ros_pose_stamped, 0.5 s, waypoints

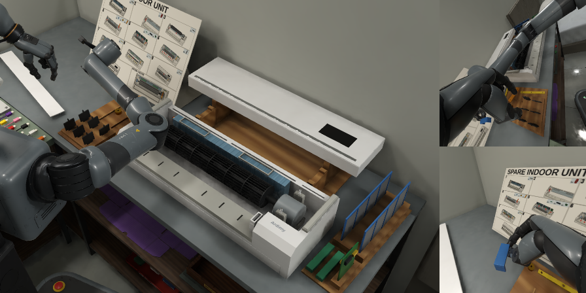R 673 143 186, -3 62 -79, 100 6 1, 0, tips 17 37 122, 24 50 123, 6 45 63, -14 43 57. L 410 129 306, 1 0 -100, -42 91 -1, 18, tips 17 -22 124, 26 -70 125, 6 -44 75, -13 -40 66. Base. Camera -474 -869 1165, 66 30 -69, 41 -91 0
right_pose: {position: {x: 0.6734, y: 0.1428, z: 0.1858}, orientation: {x: -0.646, y: -0.690, z: -0.226, w: 0.234}}
right_gripper: {position: 0.0000}
right_thumb: {thumb_x: 0.0173, thumb_y: 0.0371, thumb_z: 0.1217}
right_index: {index_x: 0.0238, index_y: 0.0501, index_z: 0.1226}
right_middle: {middle_x: 0.0056, middle_y: 0.0452, middle_z: 0.0632}
right_ring: {ring_x: -0.0136, ring_y: 0.0428, ring_z: 0.0568}
left_pose: {position: {x: 0.4104, y: 0.1286, z: 0.3060}, orientation: {x: -0.216, y: 0.976, z: -0.002, w: 0.007}}
left_gripper: {position: 0.0182}
left_thumb: {thumb_x: 0.0167, thumb_y: -0.0223, thumb_z: 0.1237}
left_index: {index_x: 0.0257, index_y: -0.0704, index_z: 0.1248}
left_middle: {middle_x: 0.0056, middle_y: -0.0436, middle_z: 0.0748}
left_ring: {ring_x: -0.0131, ring_y: -0.0404, ring_z: 0.0663}
base: {forward: 0.0000, left: 0.0000, turn_left: 0.000}

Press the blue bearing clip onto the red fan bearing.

right_pose: {position: {x: 0.6851, y: 0.1865, z: 0.0822}, orientation: {x: -0.522, y: -0.787, z: -0.187, w: 0.271}}
right_thumb: {thumb_x: 0.0256, thumb_y: 0.0598, thumb_z: 0.1116}
right_index: {index_x: 0.0218, index_y: 0.0224, index_z: 0.1037}
right_middle: {middle_x: 0.0056, middle_y: 0.0447, middle_z: 0.0636}
right_ring: {ring_x: -0.0134, ring_y: 0.0425, ring_z: 0.0568}
left_pose: {position: {x: 0.4051, y: 0.1285, z: 0.3098}, orientation: {x: -0.215, y: 0.977, z: -0.002, w: 0.003}}
left_gripper: {position: 0.0185}
left_thumb: {thumb_x: 0.0163, thumb_y: -0.0227, thumb_z: 0.1237}
left_index: {index_x: 0.0252, index_y: -0.0704, index_z: 0.1248}
left_middle: {middle_x: 0.0056, middle_y: -0.0436, middle_z: 0.0749}
left_ring: {ring_x: -0.0134, ring_y: -0.0408, ring_z: 0.0661}
